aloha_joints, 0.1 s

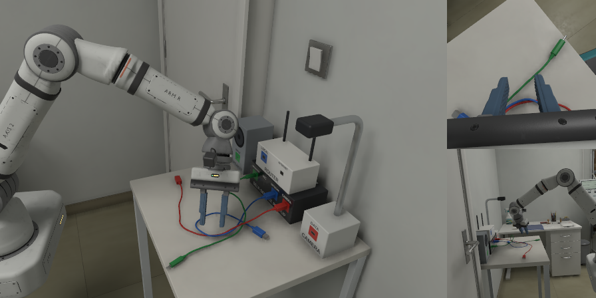R joints 6 29 92 -32 68 116, 590 -165 79, -14 -47 -87, -95 30 -1, 35. Torso joints 384. Camera 476 -758 605, 19 85 -48, 98 -19 4
[0.104, 0.512, 1.608, -0.553, 1.187, 2.028, 0.31, 0.384]

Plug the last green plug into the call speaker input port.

[0.126, 0.527, 1.590, -0.515, 1.255, 2.142, 0.31, 0.384]
